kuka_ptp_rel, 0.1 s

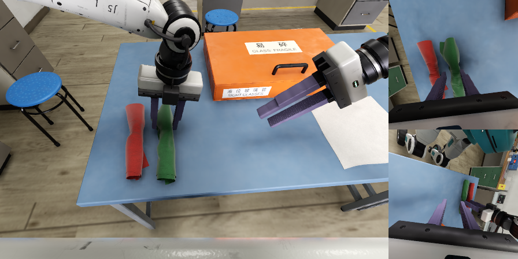R joints 49 62 -39 110 -65 82 -144, 400 -169 144, -6 71 -70, -6 70 71, 42. L joints 116 8 -125 93 -65 73 75, 440 80 64, -2 21 -98, 8 -97 -21, 44. Torso joints 303. Base. Head 0 55. Camera 142 0 461, 57 0 -82, 0 -100 0

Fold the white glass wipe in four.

R: PTP_REL {A1 -0.01, A2 -0.01, A3 -0.01, A4 -0.06, A5 0.01, A6 0.01, A7 -0.05}
L: PTP_REL {A1 1.66, A2 3.13, A3 0.57, A4 2.44, A5 0.41, A6 0.15, A7 -0.79}
L: GRIP(40.8)
